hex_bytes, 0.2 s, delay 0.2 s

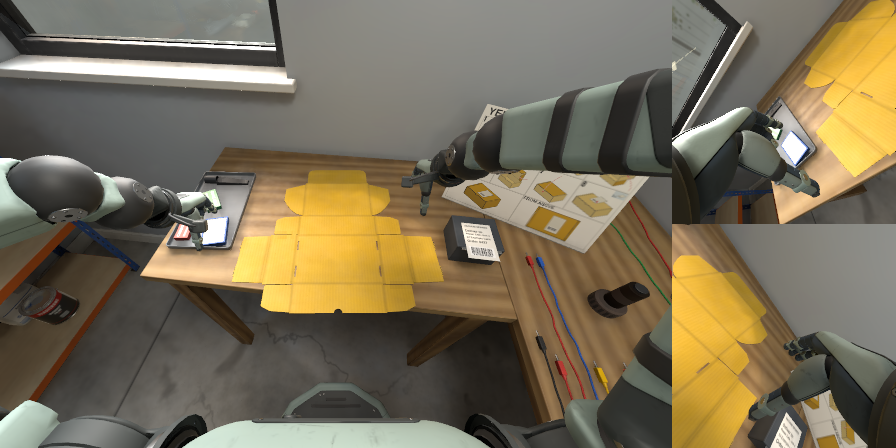R 187 400 400, 0 100 0, 0 0 100, 81, tips 13 -10 103, 18 89 104, 3 90 105, -11 90 102. L -275 422 325, 0 100 0, 0 0 -100, 60, tips 13 11 103, 13 -87 104, 5 -36 65, -8 -33 59. Base. Head 0 52. Camera 623, 0 78 62, 100 0 0

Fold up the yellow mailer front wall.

9148139138007F552A12980282B8047FF7C48058007E58008017E2801A687F996B86A8029266E98017AF7DD8018547A7800800800800800800800800800800800
